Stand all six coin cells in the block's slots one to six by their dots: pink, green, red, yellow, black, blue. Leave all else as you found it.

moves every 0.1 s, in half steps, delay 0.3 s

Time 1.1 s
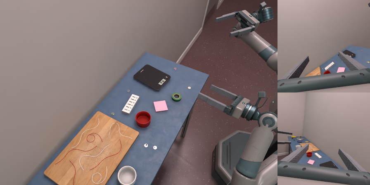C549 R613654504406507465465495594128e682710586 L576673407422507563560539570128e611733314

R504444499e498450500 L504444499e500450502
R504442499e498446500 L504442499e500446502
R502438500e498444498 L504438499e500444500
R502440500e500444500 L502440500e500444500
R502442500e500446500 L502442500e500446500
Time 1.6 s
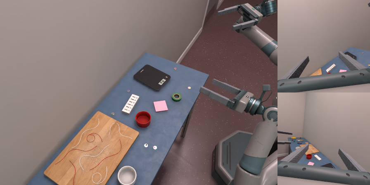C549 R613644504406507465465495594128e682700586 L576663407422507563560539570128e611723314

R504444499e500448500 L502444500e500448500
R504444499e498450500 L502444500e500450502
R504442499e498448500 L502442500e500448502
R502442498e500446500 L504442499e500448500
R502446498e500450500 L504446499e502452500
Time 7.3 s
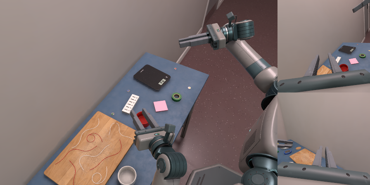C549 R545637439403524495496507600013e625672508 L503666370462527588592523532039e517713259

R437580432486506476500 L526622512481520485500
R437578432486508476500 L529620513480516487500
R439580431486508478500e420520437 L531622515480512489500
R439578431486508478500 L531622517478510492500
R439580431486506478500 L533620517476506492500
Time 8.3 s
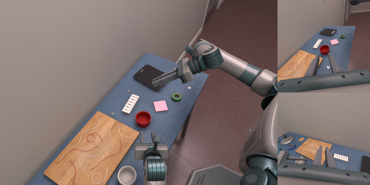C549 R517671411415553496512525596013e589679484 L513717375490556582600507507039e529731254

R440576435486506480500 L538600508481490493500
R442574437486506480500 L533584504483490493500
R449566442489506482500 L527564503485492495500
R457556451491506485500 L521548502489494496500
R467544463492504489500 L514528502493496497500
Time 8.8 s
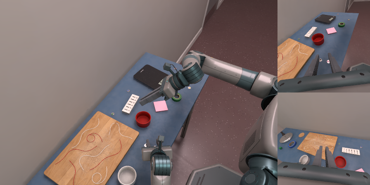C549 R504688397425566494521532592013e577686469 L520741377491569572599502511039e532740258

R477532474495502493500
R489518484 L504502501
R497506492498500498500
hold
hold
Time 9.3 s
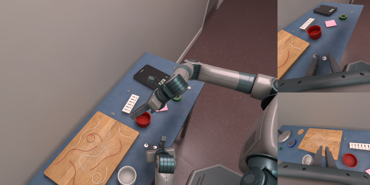C549 R494699387433573492528535589013e572691459 L524751378490574566599500515039e534744261

hold
hold
hold
R506496501 L504496501
hold
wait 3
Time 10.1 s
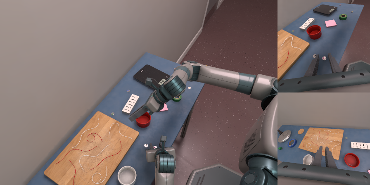C549 R494700386433574492528536589013e571692458 L524751378490574566599500515039e534744261

L503506506500500500491
L502516510
L500526514
L500532512
L500530510
L501526504
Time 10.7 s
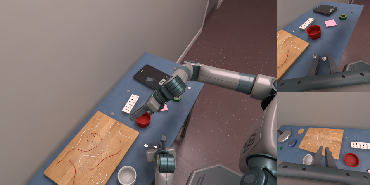C549 R494700386433574492528536589013e571692458 L524752379490574566599500515030e535745261

hold
hold
hold
L504500501500500500497
hold
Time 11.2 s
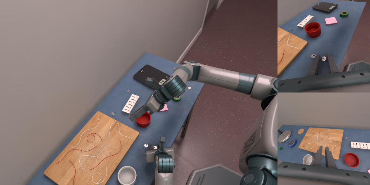C549 R494700386433574492528536589013e571692458 L524758380490574566599500515029e537748262

hold
hold
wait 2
L502500500498500500497
hold
L502500500498500500497
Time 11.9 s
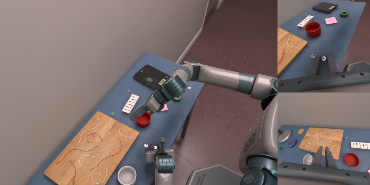C549 R494700386433574492528536589013e571692458 L524758380490574567599500515027e537748261

hold
L502500502500500500497
hold
L502500502500500500497
hold
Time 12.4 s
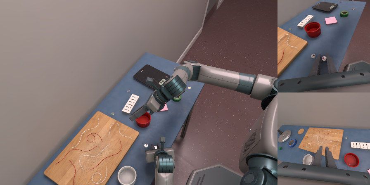C549 R494700386433574492528536589013e571692458 L524758380490574566599500515021e537748262

L502496500500500500496
R499506496491500497500 L502484500502500500500
R498518490483498495500 L500466498508500497500
R495530483473496495500 L488448488517500493500
R494536479466496494500 L471436475526498487500e518478440
R494540477464496492500 L452432460536498484500
R492540477464496492500 L438430450542498483500
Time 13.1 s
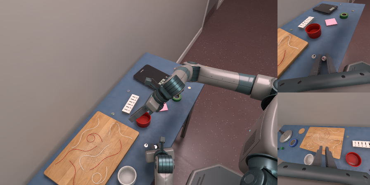C549 R493702385435575487529540587013e572694458 L523755380491573568599499515019e537747261

R492540477462496492500 L429432443544498482500
R492542477462496492500 L427432442546496482500
R492542477462494492500 L425434442546496482500e548498451
R492542477462494492500 L425434442545496480500e544516474
R494540475462494492500 L425434442543496480500e536528496
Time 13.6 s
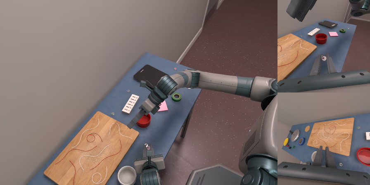C549 R491710380440572467529559575013e575707459 L513742371498554584598483513019e543741245

R495540472462496492500 L430436449542496483500e525536514
R498536468462496492500 L443442477536498486500e509538531
R502532463464496492500 L461454507530498489500e493536544
R507526460468496493500 L476466526519498493500
R510520462477496496500 L487478529
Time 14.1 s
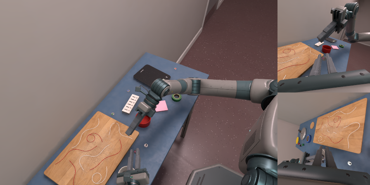C549 R489719375445564446531575558013e580722457 L497729359502526596594466508019e552743239

R511514468486498498500 L497486519
R510508474 L502492510
hold
hold
R504500497 L502498502
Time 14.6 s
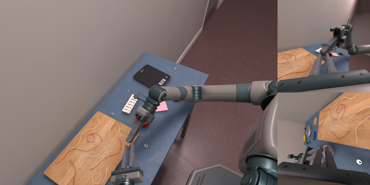C549 R490724367449555434533583545013e583732453 L492723363502516599592462505019e550748245

hold
hold
hold
R502496502500500500487
hold
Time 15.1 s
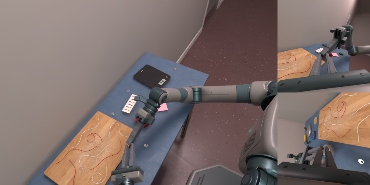C549 R491725365449555434533584544013e584734451 L492723363502516599592462505019e549748245

hold
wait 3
L504498499500500500519
hold
hold
hold
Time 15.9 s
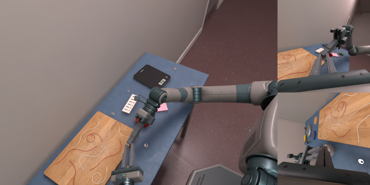C549 R491725365449555434533583544002e584734451 L492723363501516599592462505019e550748246

R501496508 L505502493
R498488523502500500500 L508508478
R493486544511502502500 L500500480496496499500
R491486566523504502500 L486476498493492495500
R488496585535506504500 L466450526489486494500
R487510600543506505500 L452428553486484492500
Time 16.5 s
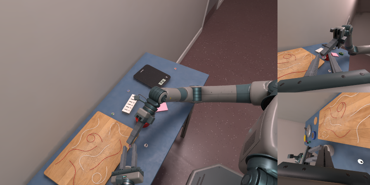C549 R490725367449555434533583544002e584733452 L493724362501516599592462505038e551748245

R488520606545506504500 L445420570484482493500
R489524610547506504500 L443416581484480491500e395434563
R488526608548508506500 L442420589484480491500e397442583
R488526608548508506500 L444426595484480491500e400446601
R488526606548508506500 L445436603484480493500e406450614
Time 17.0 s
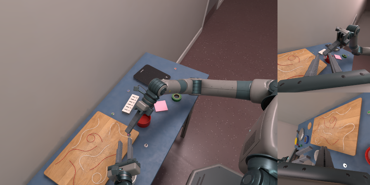C549 R487726385445568452532570563002e583722462 L485714369493524597589458517038e536735248

R486526608548508506500 L446446609484478493500e414454625
R488528606547508504500 L449462616484478493500
R488528606548508506500 L452476620484478491500
R488526606548506506500 L462502622482480491500
R488528606548506506500 L474530618482480491500
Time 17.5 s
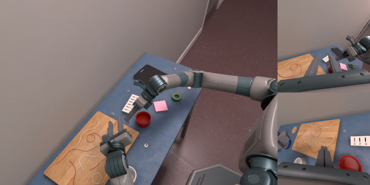C549 R484731405441577477534549580002e584716468 L474702387483535592584455532038e520727265

R488528604548506506500 L490558605483480493500
R489532597547508504500 L503578589484480493500
R490536583543508505500 L512584567487482494500
R494544560535506504500 L516578548489484494500
R498544535525504504500 L516562532491488495500
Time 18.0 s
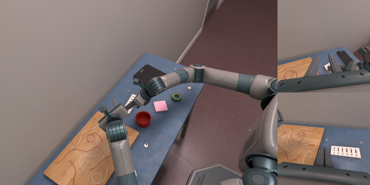C549 R481738427437578506536522591002e586711473 L466703411474547585575455548038e510722290

R500538514 L514544520493492497500
R503526504 L510528512
hold
R504504499502500500500
hold
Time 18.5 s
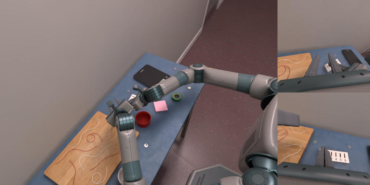C549 R479746439436572526539501592002e587712474 L467718421467554578567456559038e511727300

hold
hold
R498500502
R496504503
R496506501
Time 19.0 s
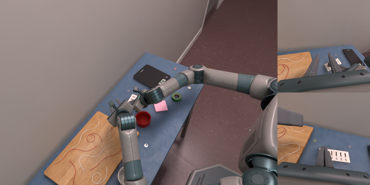C549 R479748439436572527539500592002e587713473 L468720421467555577567456560038e512728301

R498506498
R500504498
R502504498
R502502502
R505502503
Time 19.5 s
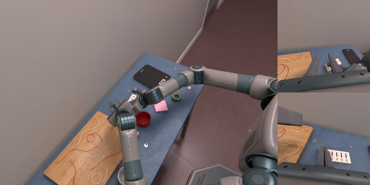C549 R478749439436572528539500592002e587714473 L468720421467555577567456560038e512728301

hold
R505500503
R502500500
R502502498
hold
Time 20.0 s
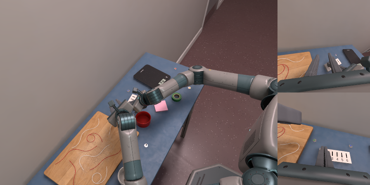C549 R478750439436572527539500592002e587714473 L468720421467555577567456560038e512728301

hold
R502500500
hold
hold
hold
R502502500
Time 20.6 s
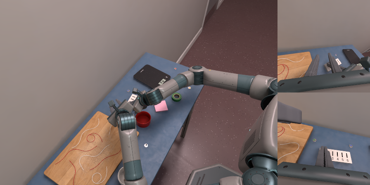C549 R478751439436572528539500592002e587715473 L468720422467555577567456560038e512728301

R502504502
R504506501
R504506501
hold
R502502502
hold
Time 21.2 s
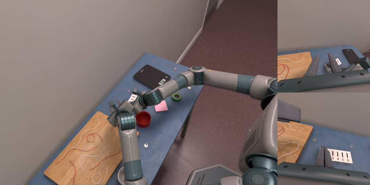C549 R478752439436572527539500592002e587715473 L468720421467555577567456560038e512728301

hold
R502502502500500500511
hold
hold
hold
R504490499
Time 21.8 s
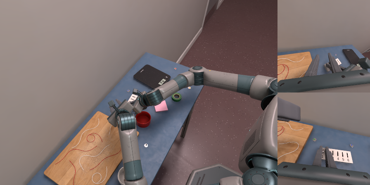C549 R478753439436572527539500592013e587716473 L468720421467555577567456560038e512728301

R504478499500498500500
R502468500500490500500
R500466498498476502500
R496472499498464502500
R491478497498456502500
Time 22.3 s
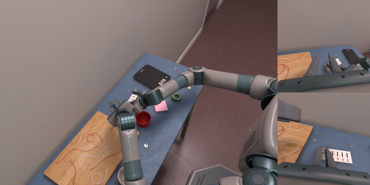C549 R478751439436572527539500592013e587715473 L468720421467555577567456560038e512728301

R487482498500454502500
R483488497501452504500e524480534
R481492497499452504500
R481494497499452504500
R481494497498452502500
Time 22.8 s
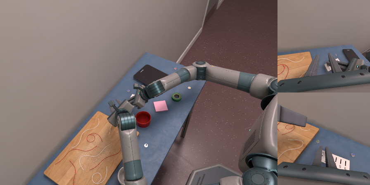C549 R476746438431571509514500599013e592712480 L468720422467555577567456560038e512728301

R479496498498454502500
R480498500498454502500
R482500499499454504500
R484504499499452504500
R487508498499452504500
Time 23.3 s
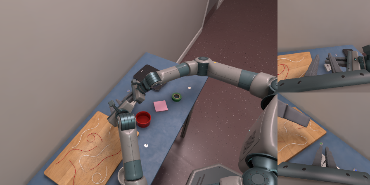C549 R472746438430570485480501598013e595708485 L468720422467555577567456560038e512728301

R491512497499458504500
R497516496501470504500
R502516498501482504500
R504510497500490502500
hold
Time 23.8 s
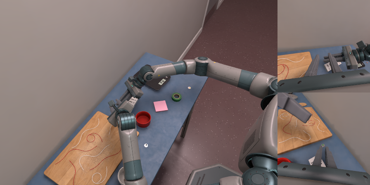C549 R468748438437568463450501587013e594707484 L468720422467555577567456560038e512728301

hold
hold
hold
hold
R492498491500500500516
R479500483
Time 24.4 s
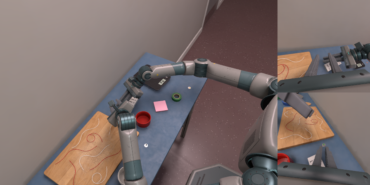C549 R468750437439568459445500583013e593709483 L468720422467555577567456560038e512728301

R461504474
R452512470
R456524469
R467534475
R481538487
R493532495
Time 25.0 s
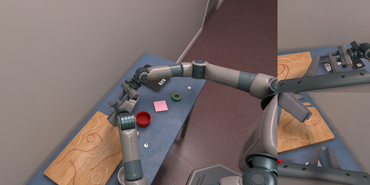C549 R462751433439568459444500583029e586709475 L468720422467555577567456560038e512728301

R500518498
hold
hold
hold
R502502500500500500497
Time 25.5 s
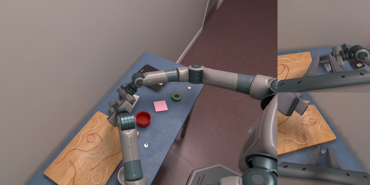C549 R458758431439568459445500583029e584711471 L468720422467555577567456560038e512728301

R502500500
R502500500502500500497
hold
R502500500500500500497
L502498500
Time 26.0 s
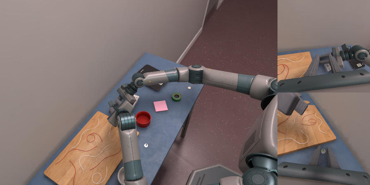C549 R458758431439568459445500583024e584711471 L468720421467555577567456560038e512728301

R502500502500500500497
hold
R504500499500500500497
hold
hold
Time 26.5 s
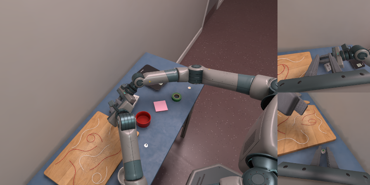C549 R458758431439568459444500583019e584711471 L468720421467555577567456560038e512728301

R504482501496500501496 L507494495501496492474
R506462499492496503500 L512490486504492485500
R519438495481492509500 L515484481506488477500
R538424485470486513500 L518482477507486472500
R555418478462482517500 L518482477507486470500
R567418474457480520500 L520482476507486470500
R572418471457480522500 L520482476507486470500
